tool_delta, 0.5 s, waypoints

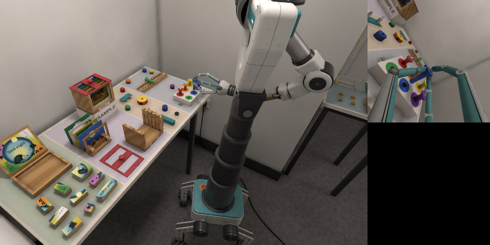R 95 669 1088, -88 5 47, 39 -50 77, 18, tips 0 -15 198, 13 8 199, -13 8 199. Base. Camera 1595, 3 68 74, 100 -4 0

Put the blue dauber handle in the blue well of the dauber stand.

R494498502500500502485t500518494i475486489m524487489 B500500500
